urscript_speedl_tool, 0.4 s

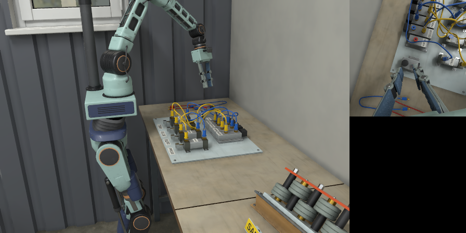R 163 408 1680, 18 96 -22, -73 -2 -68, 28. Base. Camera 1454, -1 33 94, 100 3 0

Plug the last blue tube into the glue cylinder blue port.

speedl(in_tool([-0.133, -0.115, 0.033, 0.10, -0.82, -0.99]), a=5)
rq_move(204)
set_base([0.000, 0.000, 0.000])
